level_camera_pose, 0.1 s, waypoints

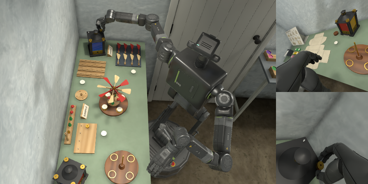R -159 1342 1532, 1 100 1, -67 0 74, 27, tips 14 26 124, 24 68 125, 6 68 125, -10 41 58, -22 41 52. L 223 1234 433, 0 100 0, 74 0 67, 96, tips 15 12 123, 21 -106 124, 4 -106 125, -13 -107 122, -28 -104 102. Base. Camera 1521, 8 81 57, 99 -10 0
R460836633501600501433500574027t500500500i500500500m500500500r500500500l500500500 L556809358500600500574500567096t500500500i500500500m500500500r500500500l500500500 B500500500

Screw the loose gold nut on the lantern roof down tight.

R460836633500600500418500557026t501502501i500499500m500498501r500500504l501498506
